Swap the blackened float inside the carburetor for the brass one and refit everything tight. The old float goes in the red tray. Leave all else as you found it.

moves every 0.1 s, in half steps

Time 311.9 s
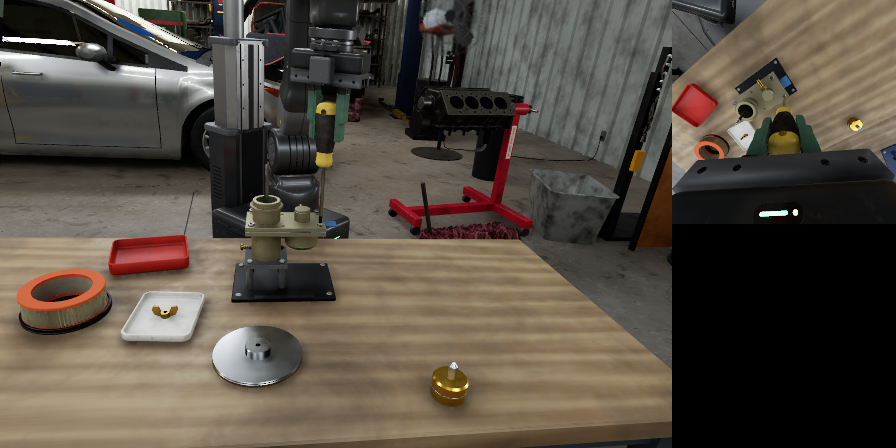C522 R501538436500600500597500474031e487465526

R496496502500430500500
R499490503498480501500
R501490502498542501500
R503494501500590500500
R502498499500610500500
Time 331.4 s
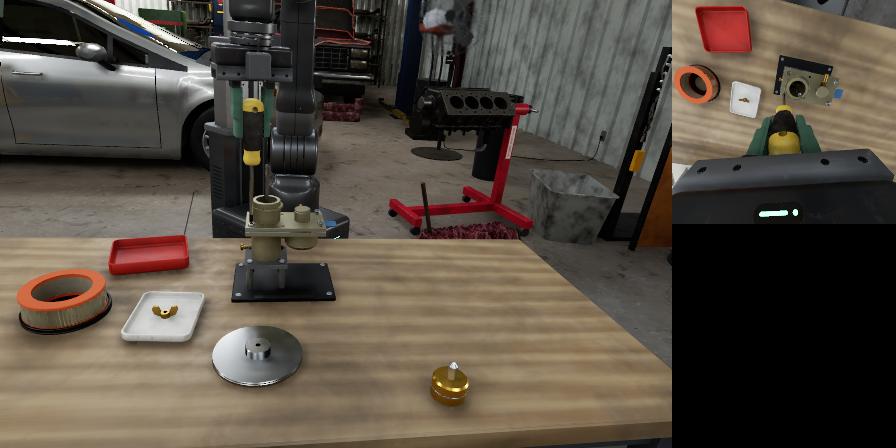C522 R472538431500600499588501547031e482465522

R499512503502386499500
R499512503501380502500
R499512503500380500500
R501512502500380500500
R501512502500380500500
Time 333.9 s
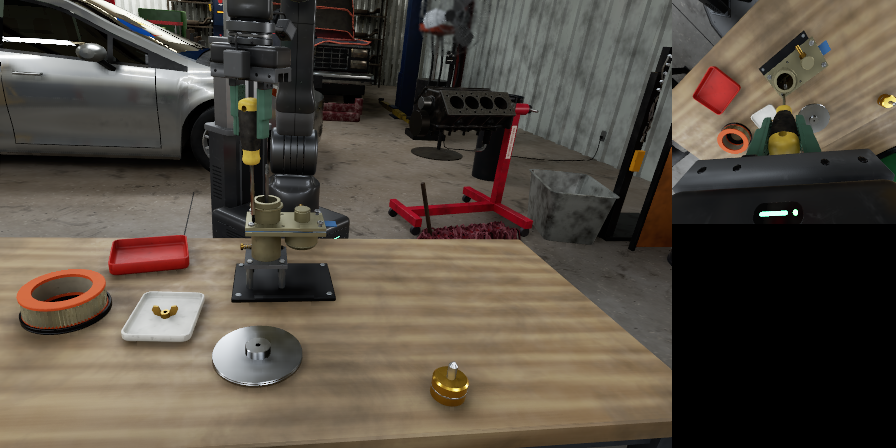C522 R472538431501600499591499458031e482465522

R499498503503482501500
R499496503501542502500
R499496503501588502500
R501498502500610500500
R501498502500614500500
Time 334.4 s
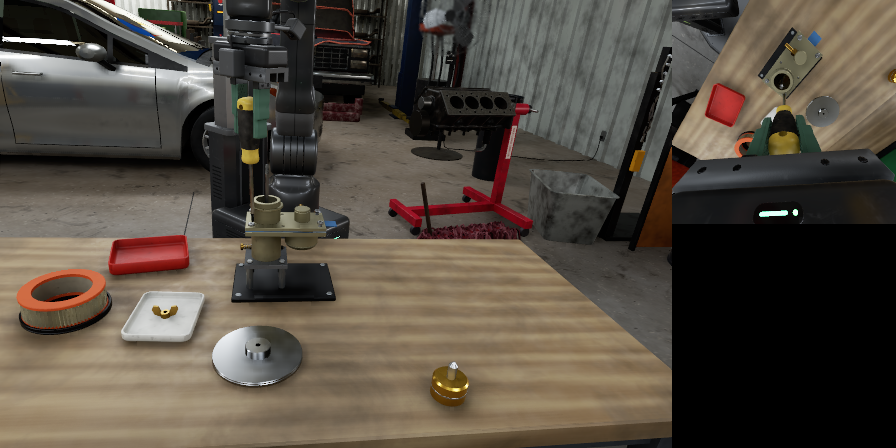C522 R472538431500600501579500439031e482466522

R499498503500616500500
R499498503500616500500
R500500504500614500500
R500500504501614502500
R500498504501616502500
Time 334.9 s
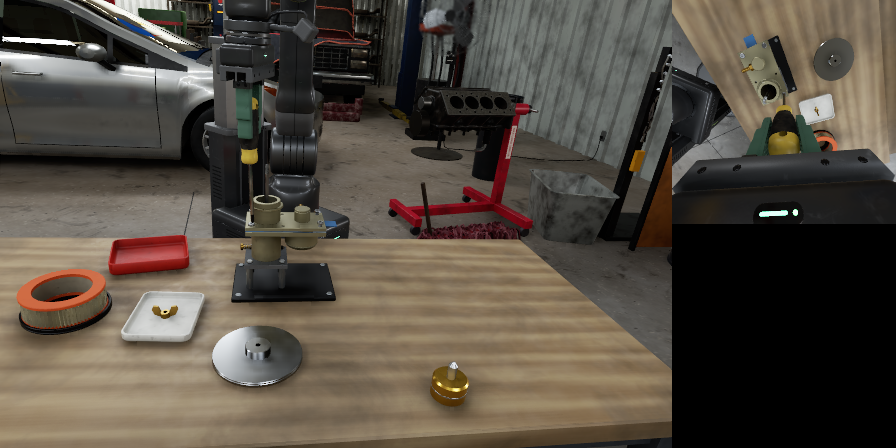C522 R471538431500600500474500404031e482465522

R501498502500616500500
R502498504500614500500
R502498504500614500500
R502498504500616500500
R502500504500616500500
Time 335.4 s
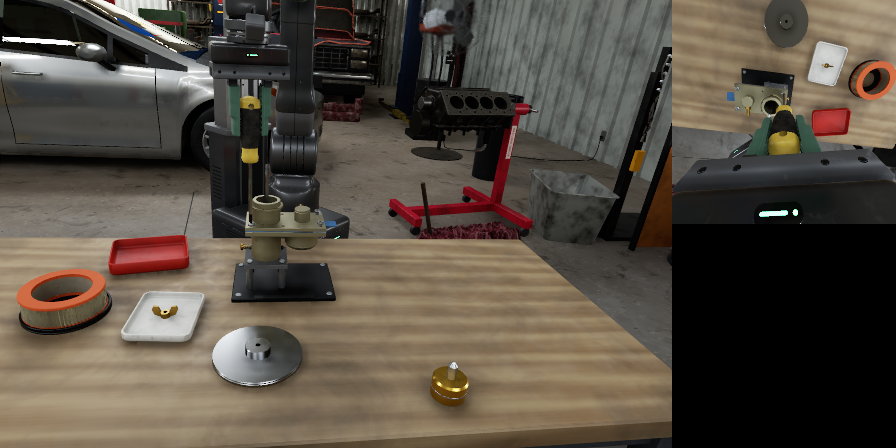C522 R471538431500600500403500477031e482465522

R502500504500614500500
R501498502498614501500
R503498501498616501500
R503498501500616500500
R503498501500616500500
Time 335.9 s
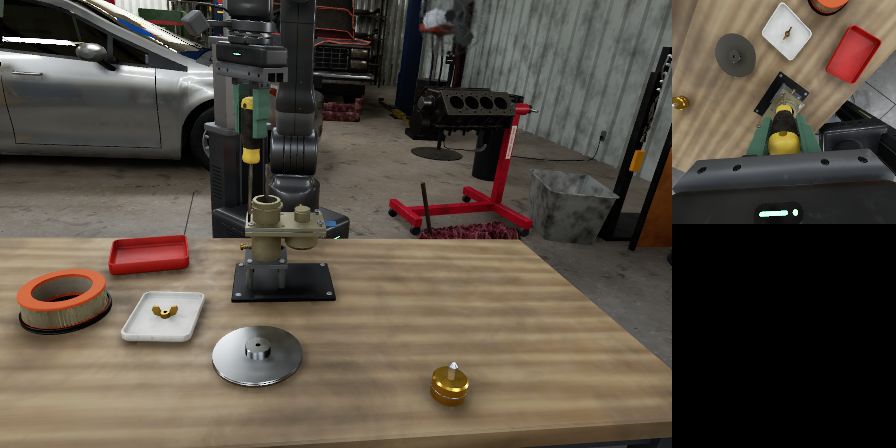C522 R472538432500600500433500574031e482465523

R501498502500616500500
R502498504500614500500
R501500502500606500500
R501506502498568501500
R501512502
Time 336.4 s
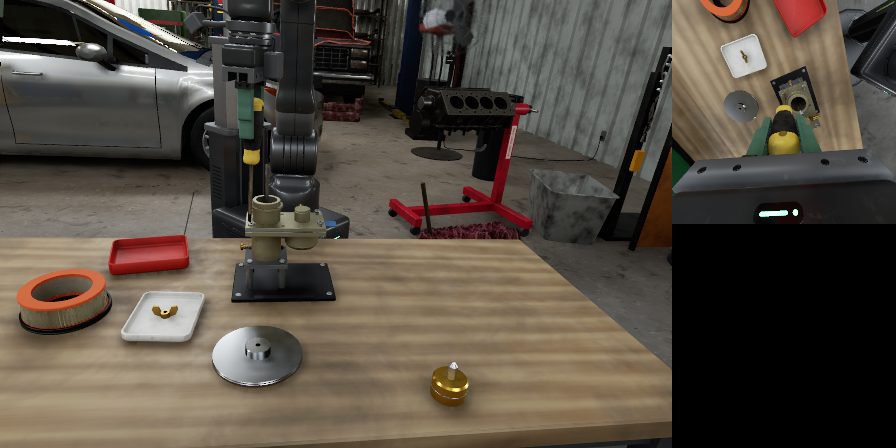C522 R472538431500600500520500598031e482465522

R501512502500504500500
hold
hold
hold
R501502502
R501494502
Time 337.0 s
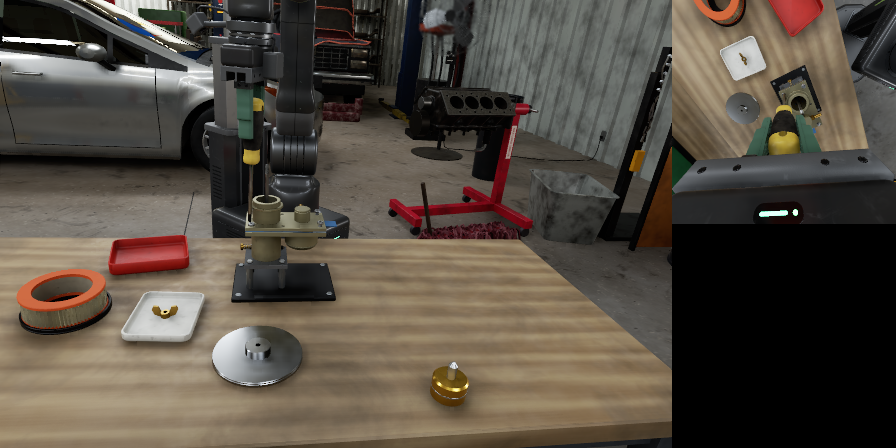C522 R472538432500600500522500598031e482465523

R501492502
hold
hold
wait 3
R504498503
hold
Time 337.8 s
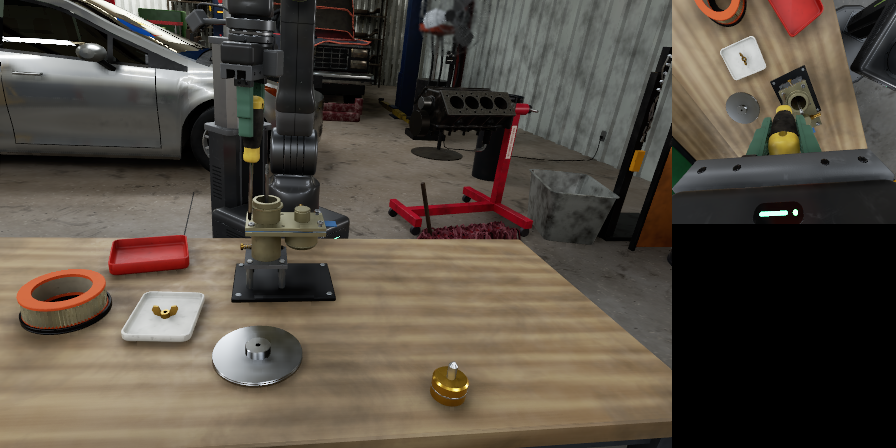C522 R472537431500600500521500598031e482465523

hold
hold
R503502501
R504504498
R504510498
